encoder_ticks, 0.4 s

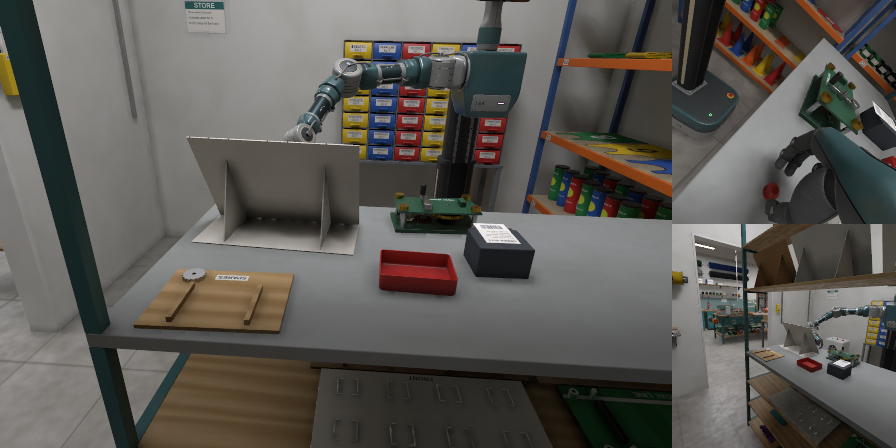R joints 83 78 -119 56 -36 79 54, 382 -542 38, 0 -1 -100, 5 100 -1, 35, tips 15 22 125, 24 71 126, 6 71 125, -10 40 66, -21 39 60. Torso joints 759. Base. Camera 1528 -601 455, -92 5 -39, 5 100 2
2993,2934,700,2683,1636,2946,2658,35,15,22,125,24,71,126,6,71,125,-10,40,66,-21,39,60,759,0,0,2048

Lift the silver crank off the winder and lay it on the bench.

3121,3006,763,2784,1512,3032,2796,38,15,21,125,24,73,126,6,73,125,-10,41,65,-21,39,60,759,0,0,2048
